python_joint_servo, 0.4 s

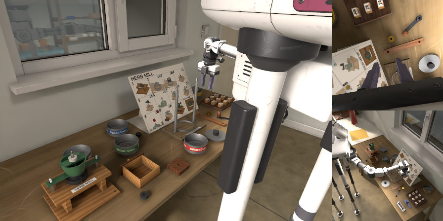R joints 59 94 -86 69 -88 93 81, 821 -262 191, 4 0 -100, -95 -32 -4, 40. Torso joints 646. Base. Camera -105 417 590, 81 -38 -45, -42 -91 2
arm.servo_j([1.033, 1.647, -1.493, 1.205, -1.537, 1.632, 1.419])
arm.gripper.move(0.040)
torso.move(0.646)
base.move(0.000, 0.000, 0.000)

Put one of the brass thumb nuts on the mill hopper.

arm.servo_j([1.016, 1.532, -1.585, 1.182, -1.595, 1.542, 1.645])
